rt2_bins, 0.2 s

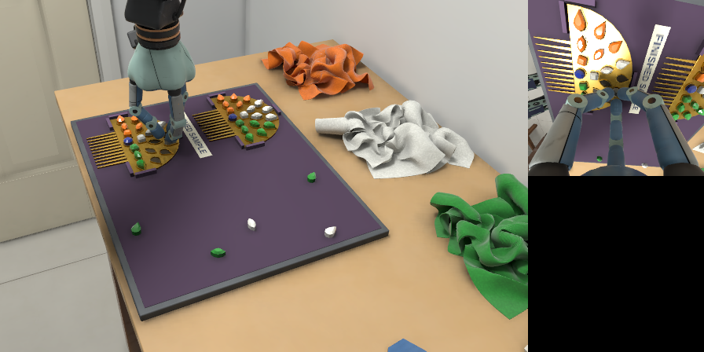R 465 307 843, 0 0 -100, 93 -38 0, 7, tips 0 -12 147, 10 5 147, -10 6 147. Base. Camera 278 -388 1335, 36 69 -63, 90 -43 3

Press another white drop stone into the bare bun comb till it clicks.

0 128 128 128 128 128 128 255 128 130 128 126 127 127 129 127 128 128 128 128
